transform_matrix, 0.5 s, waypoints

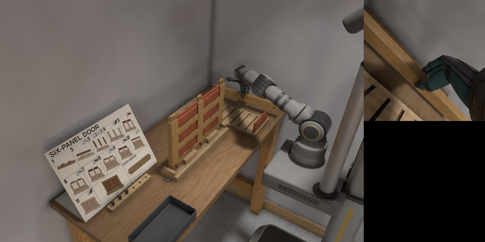R 529 -356 85, 0 0 -100, 4 -100 0, 17, tips 13 24 105, 18 54 106, 3 53 105. Base. Camera -109 1132 979, 49 -67 -56, -81 -59 0
matrix: 0.999 0.043 0.003 0.529 0.043 -0.999 -0.001 -0.356 0.003 0.001 -1.000 0.085; gripper: 0.017; thumb: 0.013 0.024 0.105; index: 0.018 0.054 0.106; middle: 0.003 0.053 0.105
base: 0.000 0.000 0.000

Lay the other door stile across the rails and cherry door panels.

matrix: 0.883 0.469 0.007 0.535 0.468 -0.883 0.014 -0.217 0.013 -0.009 -1.000 0.232; gripper: 0.002; thumb: 0.013 0.036 0.102; index: 0.018 0.049 0.104; middle: 0.003 0.047 0.102
